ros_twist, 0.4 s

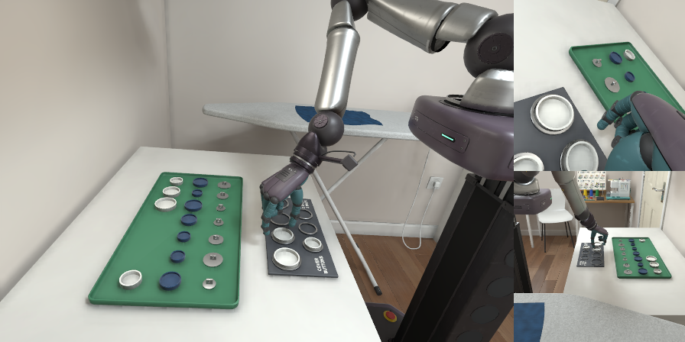R 421 47 44, -3 5 -100, 84 55 0, 36, tips 15 11 125, 15 81 126, 6 43 68, -10 41 59, -22 40 53. Camera 492 576 433, -2 -90 -44, -100 -2 8

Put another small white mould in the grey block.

twist: {linear: {x: 0.173, y: 0.096, z: 0.038}, angular: {x: -0.05, y: -0.01, z: 0.12}}
gripper: {position: 0.035}
thumb: {thumb_x: 0.000, thumb_y: 0.003, thumb_z: 0.000}
index: {index_x: 0.000, index_y: -0.004, index_z: 0.000}
middle: {middle_x: 0.000, middle_y: 0.002, middle_z: 0.008}
ring: {ring_x: 0.000, ring_y: -0.006, ring_z: 0.013}
little: {little_x: 0.003, little_y: -0.003, little_z: 0.011}
